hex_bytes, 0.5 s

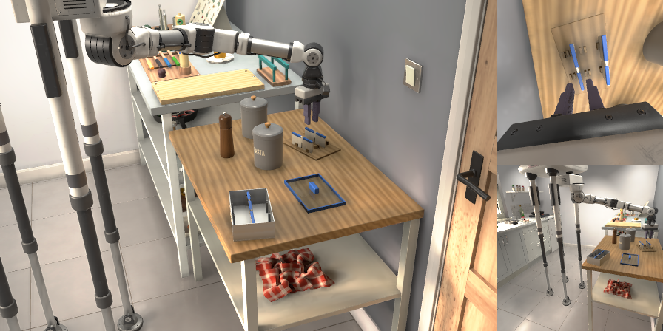R 182 775 1723, -1 100 0, -81 -1 -59, 24. Base. Camera 864, -2 48 88, 100 4 0

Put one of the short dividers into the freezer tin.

7FC8009BF813815800C87800800800
